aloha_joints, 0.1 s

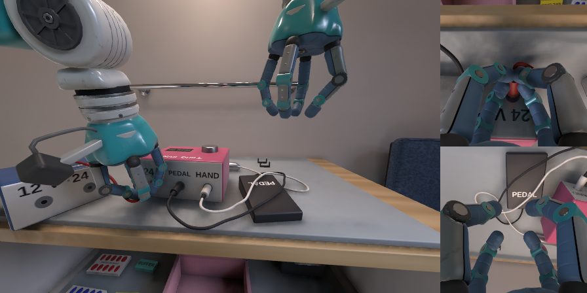R joints 118 68 -85 126 113 -82 44, 365 -183 177, 10 -1 -100, 81 59 7, 37, tips 0 -25 123, 25 0 123, 0 25 123, -25 0 124. L joints 96 40 -81 116 79 -77 35, 418 48 44, 25 -10 -96, -42 89 -20, 8, tips 0 7 119, 7 0 120, 0 -14 123, -15 0 123. Torso joints 321. Base. Camera 170 -23 165, 95 -24 -20, -24 -97 0
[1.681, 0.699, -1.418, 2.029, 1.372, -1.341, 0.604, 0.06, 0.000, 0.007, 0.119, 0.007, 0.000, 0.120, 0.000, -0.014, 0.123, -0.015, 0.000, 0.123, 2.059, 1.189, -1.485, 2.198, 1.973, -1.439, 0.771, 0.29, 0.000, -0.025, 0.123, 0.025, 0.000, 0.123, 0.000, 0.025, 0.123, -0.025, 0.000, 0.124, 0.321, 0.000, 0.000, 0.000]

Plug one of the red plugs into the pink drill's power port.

[1.680, 0.703, -1.418, 2.053, 1.371, -1.348, 0.624, 0.00, 0.000, -0.003, 0.113, -0.009, 0.000, 0.109, 0.000, 0.010, 0.108, 0.008, 0.000, 0.109, 2.057, 1.189, -1.486, 2.196, 1.972, -1.439, 0.769, 0.29, 0.000, -0.025, 0.123, 0.025, 0.000, 0.123, 0.000, 0.026, 0.123, -0.026, 0.000, 0.123, 0.321, 0.000, 0.000, 0.000]
